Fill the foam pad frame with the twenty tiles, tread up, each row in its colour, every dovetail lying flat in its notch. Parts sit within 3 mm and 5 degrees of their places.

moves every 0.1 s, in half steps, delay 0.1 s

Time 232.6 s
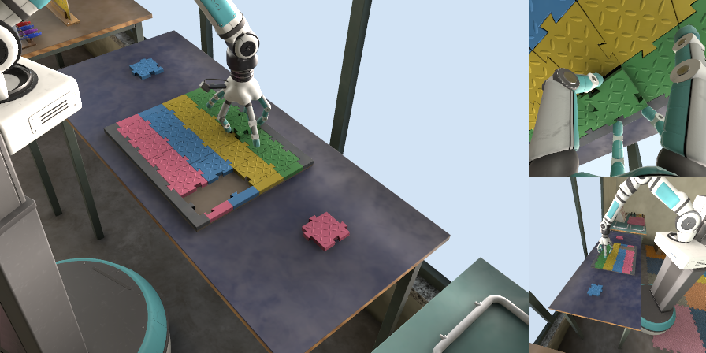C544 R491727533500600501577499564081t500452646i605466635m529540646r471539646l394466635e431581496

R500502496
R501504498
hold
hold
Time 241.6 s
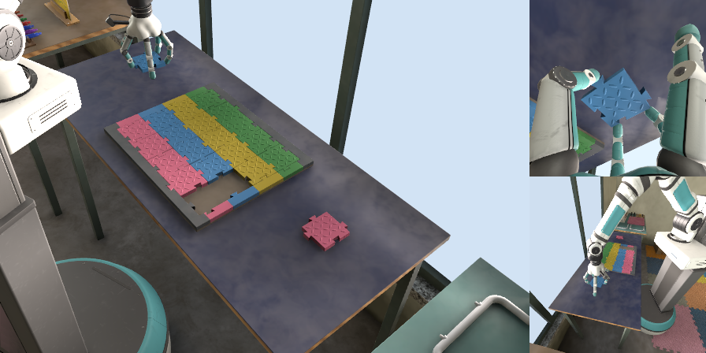C544 R419719596500600500585500553095t500445647i606466635m533544647r467545647l396466637e391575527

R563500386500538500500
R564500384500538500500
R564500384498538499500
R563498386498538499500
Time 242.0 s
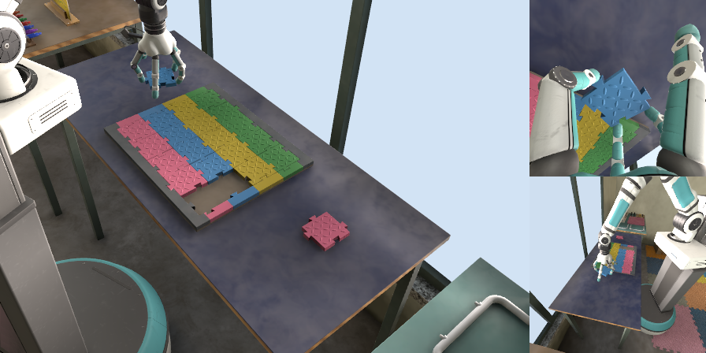C544 R432719572500600501596500527094t500445647i606466635m533544647r467545647l396466637e398568516

R563500386500538500500t500503500m498498500l495499496
R564500384500538500500
R564500384498538499500r501498500
R563500386498538499500m499497500
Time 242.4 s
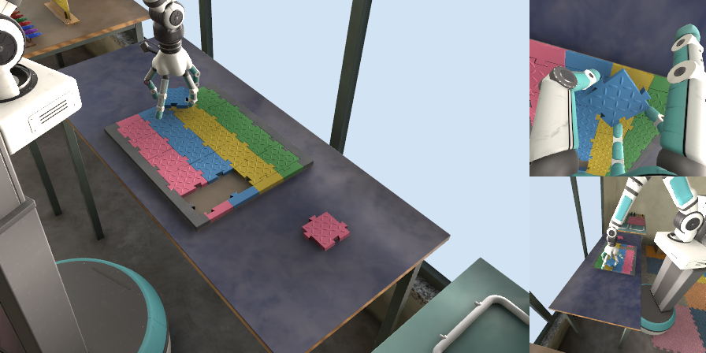C544 R445719548500600501600500498093t500446647i606466635m532544647r467545647l395466636e407564505

R563500386500538500500
R564500384500538500500t500502499r501499499
R564500384500538500500
R561500385500538500500
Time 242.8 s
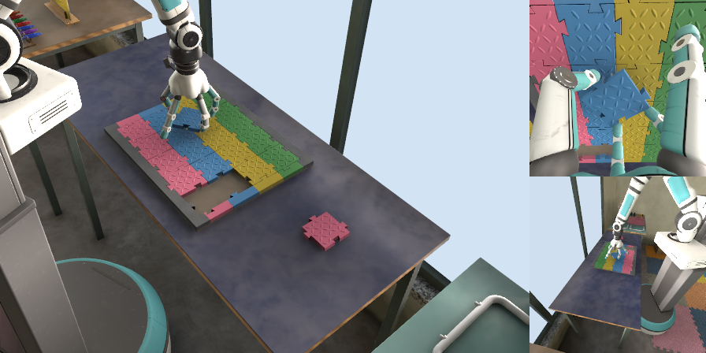C544 R459719523500600501595500470092t500446647i606466635m532544647r468544647l394466635e415563492

R563502386500538500500
R563508386498538499500
R563512386498538499500
R558518390500536500500
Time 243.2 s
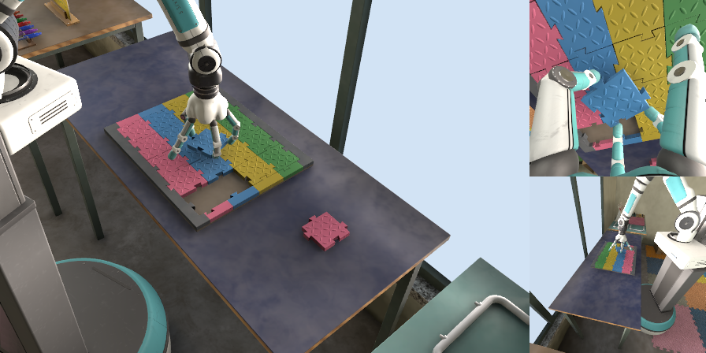C544 R473719499500600501583500444092t500446646i606466635m532544647r468544646l394466635e422565479

R552520401500532500500
R540520424500524500500
R526518448500516500500
R513514473498510499500
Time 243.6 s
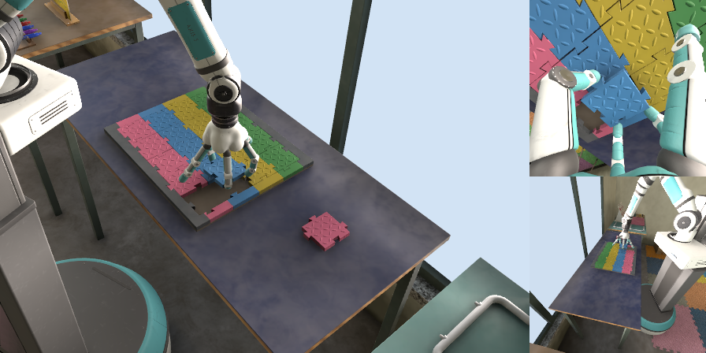C544 R483722480500600501568500427092t500446646i606466635m532544647r468544646l394466635e430570468

R504510489
R499508497500500500500
R496508498
R496506498
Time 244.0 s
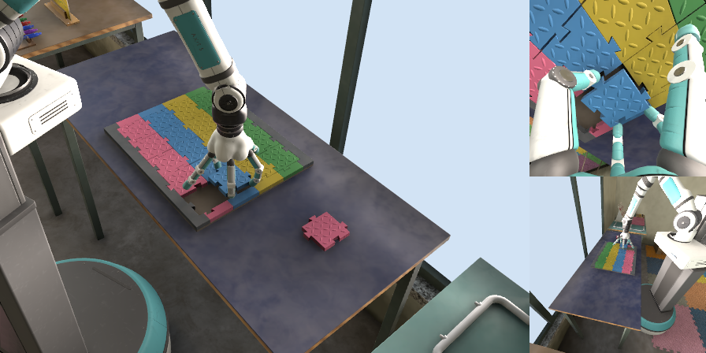C544 R486725475500600500564500423092t500446646i606466635m532543647r468544646l394466635e432572466

hold
hold
R497502496
hold
hold
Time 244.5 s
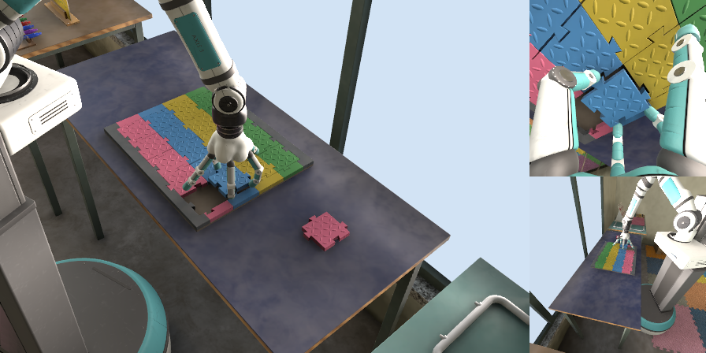C544 R486726475500600500564500423092t500446646i606466635m532543647r468544646l394466635e432573466

hold
R498502499
R498504499503498499500
R498504499
R498506499
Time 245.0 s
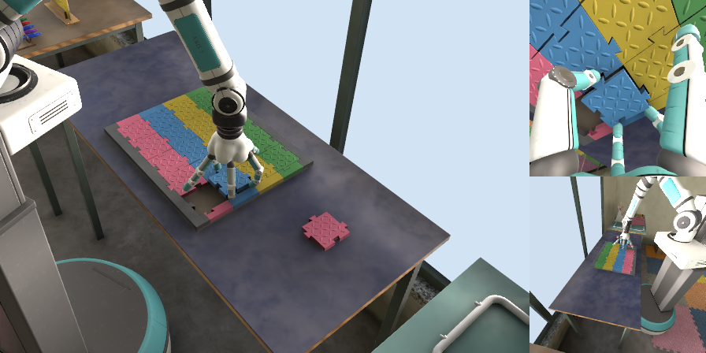C544 R486727475500600501564500423092t500446646i606466635m532543647r468544646l394466635e433573466

R498506499501500498500
hold
hold
hold
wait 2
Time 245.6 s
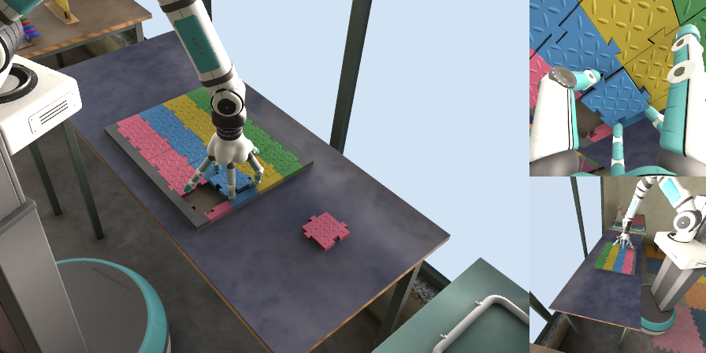C544 R486727476501600501564500423092t500446646i606466635m532543647r468544646l394466635e433573466

hold
Rt500501500m499499500l499499499
R497500496t500499500m500500501l499500500
Rm500501500r500501500
Rt500499500m501501500r499501500
Rt500499500r499502500l501500501
Rt500498500m501501500r498502500l502500502
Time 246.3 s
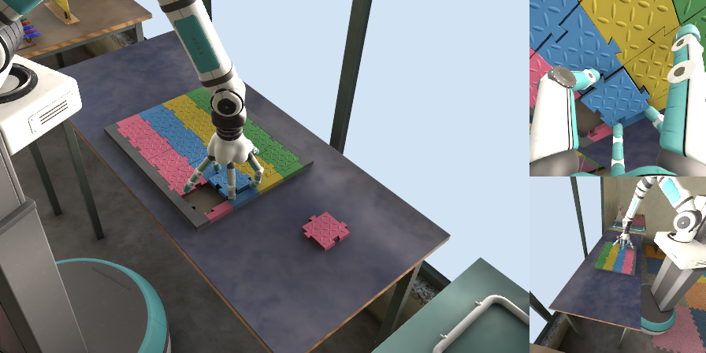C544 R486727475501600501564500423094t500445646i606466635m533545647r468544646l394466635e433573466

R496494498t500495500m503504500r497504500l501500501
R497486496t500499500i502499498m501501500r499501500l498499498
R503476495t500496500i503499497m502503499r498503500l496499496
R510472490t500496500i505499496m502503499r498503500l495498495
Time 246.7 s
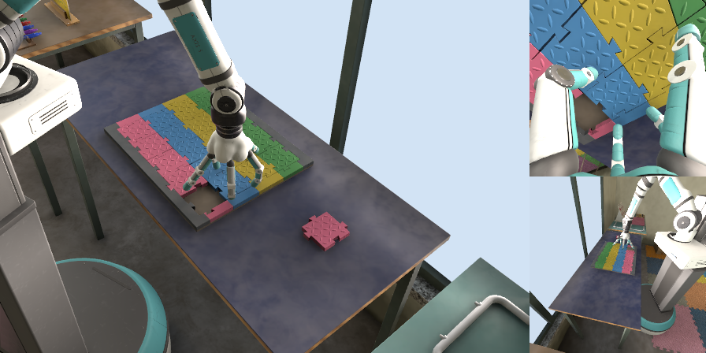C544 R486725475501600501564500423100t500442646i606465635m534547647r466547646l394466635e432572466

R530472478i505499496l494498494
R553476465i504499497m501502500
R580486450
R596496441499502502500
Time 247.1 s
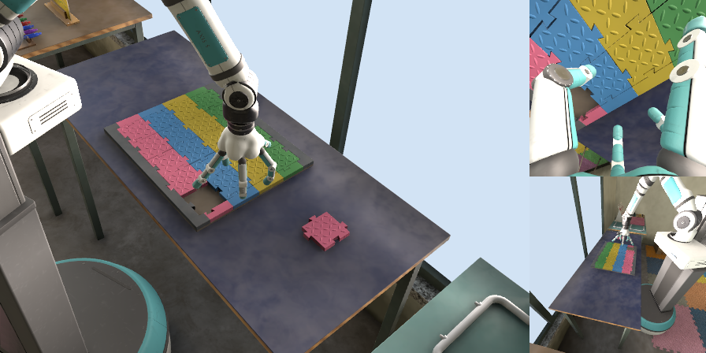C544 R495719470501600501564500423107t500438646i612464630m536550646r464549646l393465634e431571463

R602502435l495498495
R604502436
R605506434500502500500i501499499
R602510435
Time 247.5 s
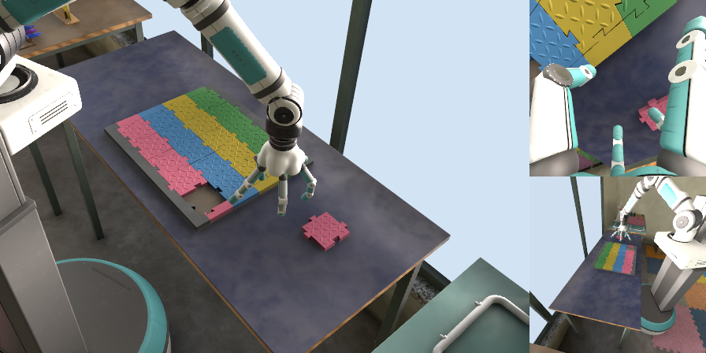C544 R518719457500600500563500423107t500438646i612464630m536550646r464549646l392465633e439582457

R594514442l495499496
R584516448
R566516459l497499498
R547516469l497499497
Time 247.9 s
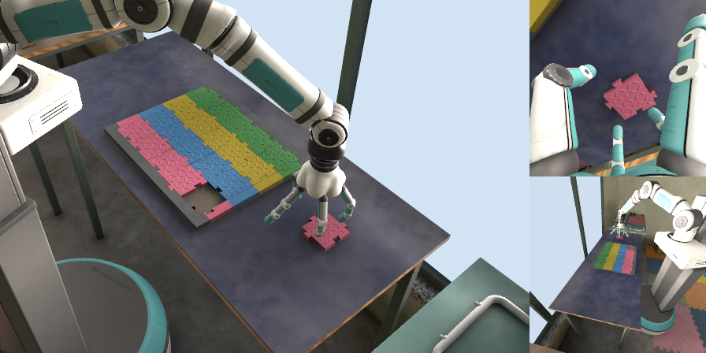C544 R538722445499600501563501422107t500438646i613463629m536550646r464550646l389464631e448601451

R524512481
R507508492
R499506497500502500500
R496508498
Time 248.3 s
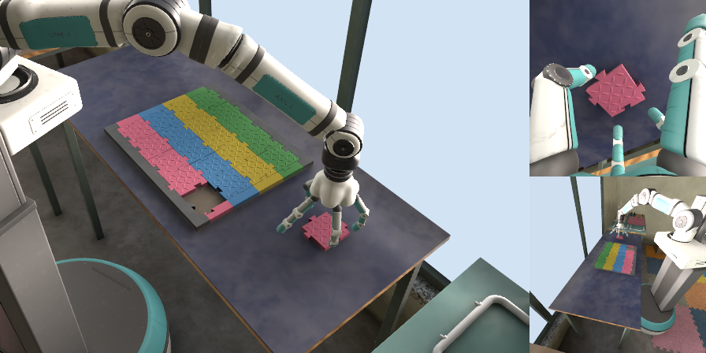C544 R543725442500600500563500422107t500438646i613463629m536550646r464550646l387463629e451611449

hold
hold
hold
R492506498
R491514495
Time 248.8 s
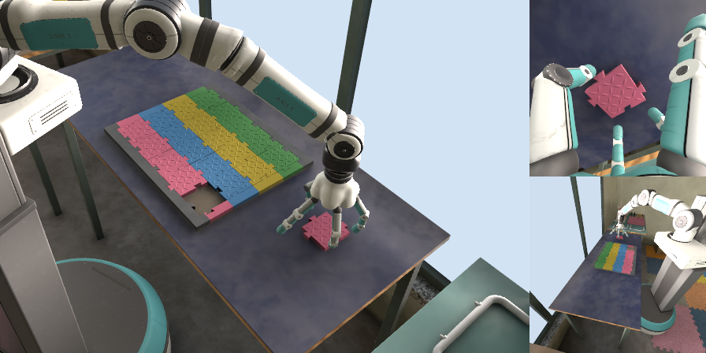C544 R543726442499600500562501422107t500438646i613463629m536550646r464550646l387463629e451613449

R493522496
R495524497t500502500m499498500r501498500
R494522499t500505500m497496500r503495500
R494514499t500505500m497496500
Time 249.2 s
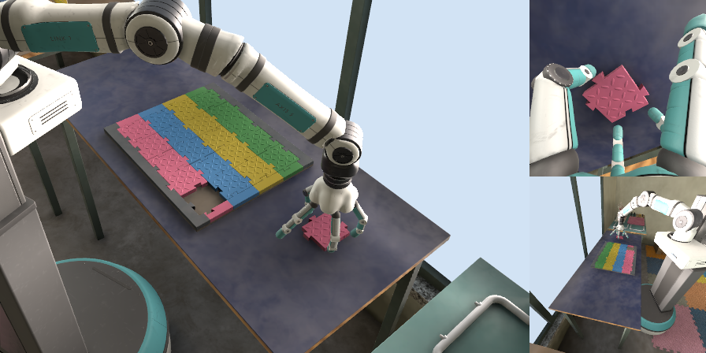C544 R543730441499600500562501422107t500438646i613463629m536550646r464549646l387463629e452616449

Rt500505500m497496500r503496500
R494502499t500501500m500499500r501500500
Rt500502500i499501501m499498500r501498500l502501502
Ri498501502l504501504
Rt500503500i497501502r501498500l505502504
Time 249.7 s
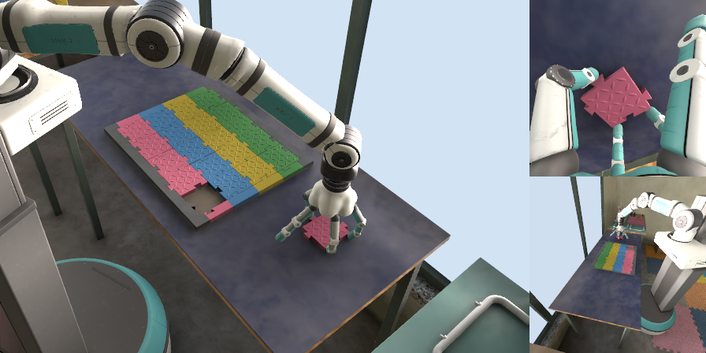C544 R543732441499600500562501422097t500443646i612464630m533546646r467545646l388464630e452617449

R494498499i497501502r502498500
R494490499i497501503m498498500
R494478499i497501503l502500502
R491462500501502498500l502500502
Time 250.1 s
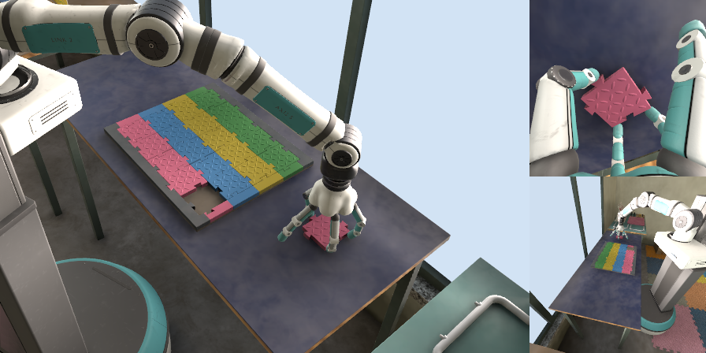C544 R543730441499600500562501422095t500444646i609465633m533545646r468545646l392465633e452616449

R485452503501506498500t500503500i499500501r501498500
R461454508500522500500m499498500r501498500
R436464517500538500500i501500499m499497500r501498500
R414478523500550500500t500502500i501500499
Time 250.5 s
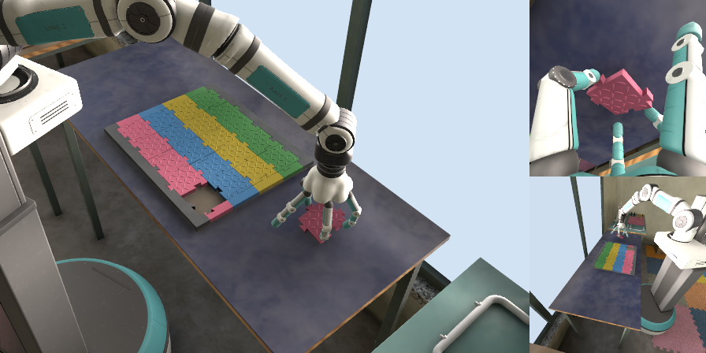C544 R538721443500600500552500415092t500446647i608465634m532545647r469543646l394465635e449605449

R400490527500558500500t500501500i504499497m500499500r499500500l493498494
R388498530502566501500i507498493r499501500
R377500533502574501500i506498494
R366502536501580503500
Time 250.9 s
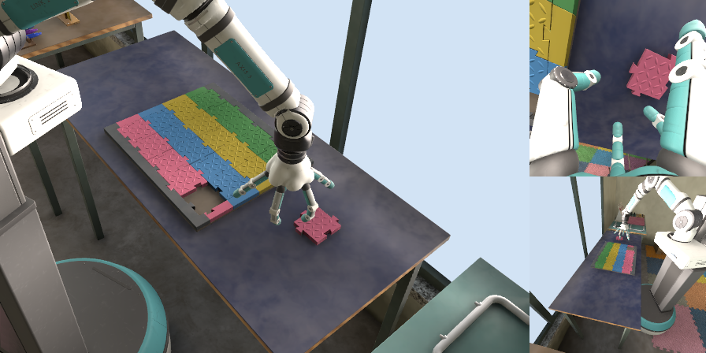C544 R516719449501600500509500400090t500447647i610464631m532543647r469543646l389464630e441585452

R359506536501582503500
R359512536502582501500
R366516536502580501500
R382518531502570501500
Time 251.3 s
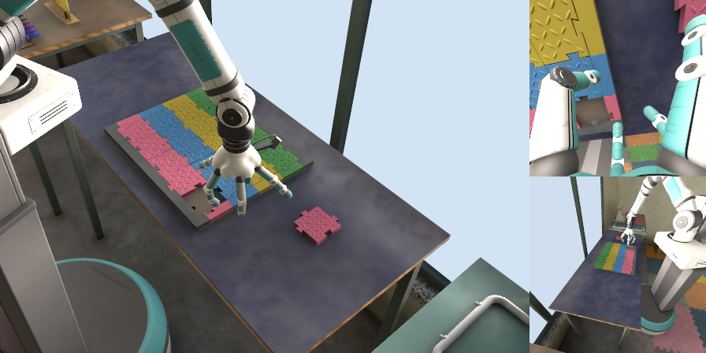C544 R487720458501600500450500413090t500447647i613464629m532543647r469543646l387463629e431571456

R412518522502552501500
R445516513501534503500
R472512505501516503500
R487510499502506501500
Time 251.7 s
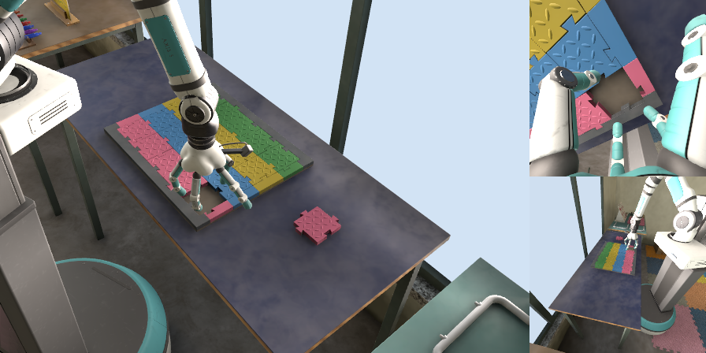C544 R471724462500600499424500436090t500447647i613464629m532543647r469543646l387463629e426566459

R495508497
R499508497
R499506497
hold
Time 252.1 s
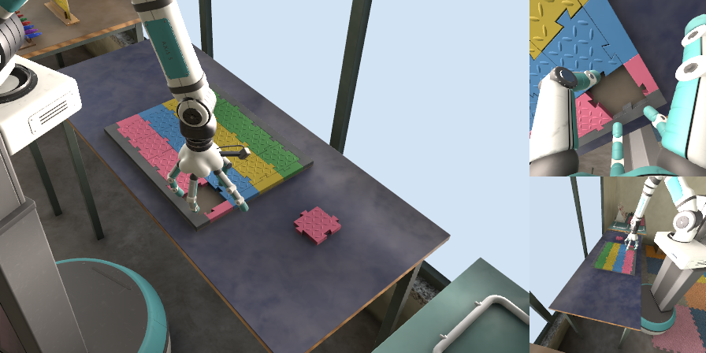C544 R470725463500600499423500437090t500447647i613464629m532543647r469543646l387463629e427567459

hold
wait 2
R499496497
R499490497t500498500m501502500r499501500
R503482495502496501500t500495500m503505500r497504500
